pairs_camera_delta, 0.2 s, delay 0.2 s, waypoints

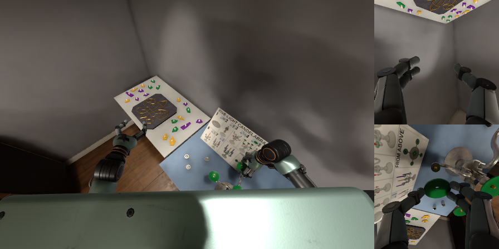R 293 220 655, -14 53 84, -32 78 -54, 45, tips 0 -31 145, 12 33 147, -12 28 146. L -252 -2 602, 6 -68 73, -98 -18 -9, 68, tips 0 43 146, 12 -41 147, -12 -42 147. Base. Camera 1683, 0 -54 -84

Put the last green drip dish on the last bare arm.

R: position x=+8 y=+2 z=+0 rotation rx=+0.0 ry=-2.5 rz=+1.6 grip=-15 thumb thumb_x=+0 thumb_y=+13 thumb_z=-3 index index_x=+0 index_y=-15 index_z=-3 middle middle_x=+0 middle_y=-8 middle_z=-2 | L: position x=+0 y=+0 z=+0 grip=+1 thumb thumb_x=+0 thumb_y=+0 thumb_z=+0 index index_x=+0 index_y=+0 index_z=+0 middle middle_x=+0 middle_y=+0 middle_z=+0 | base forward=+0 left=+0 turn_left=+0.0
